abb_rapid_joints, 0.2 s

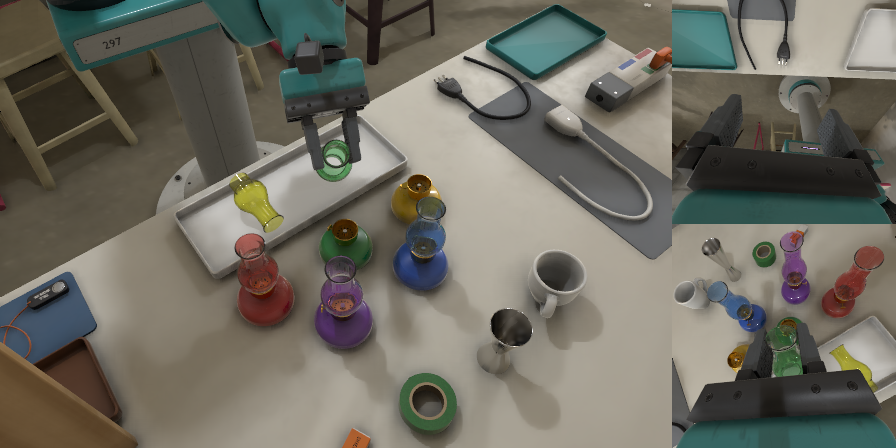R joints -22 53 117 -124 52 -32, 665 18 142, 75 -20 -63, -26 -96 -1, 32. L joints -3 18 125 -31 42 27, 492 309 237, 0 0 -100, 0 -100 0, 94. Camera 1047 -163 599, -53 24 -82, 46 89 -3
T_ROB_R: MoveAbsJ [-22.0,52.9,117.1,-123.9,52.2,-32.3], vmax, fine, tool0;
T_ROB_R: g_MoveTo 32.4;
T_ROB_L: MoveAbsJ [-2.6,18.4,124.8,-30.8,42.0,26.6], vmax, fine, tool0;
T_ROB_L: g_MoveTo 94.0;

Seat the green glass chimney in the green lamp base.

T_ROB_R: MoveAbsJ [-19.9,55.5,115.0,-131.4,58.4,-29.1], vmax, fine, tool0;
T_ROB_R: g_MoveTo 0.4;
